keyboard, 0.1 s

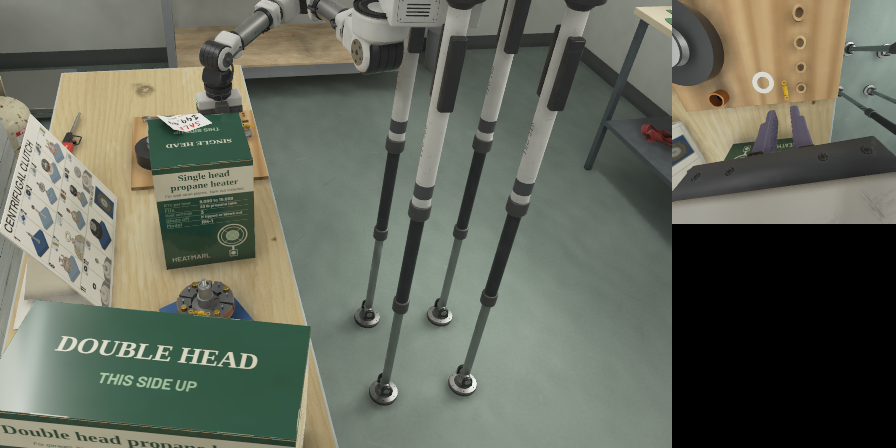R -250 900 1427, 0 100 0, 93 0 36, 19. Base. Camera 1035, 4 64 77, 100 -6 0

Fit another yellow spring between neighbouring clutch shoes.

> f19 e1
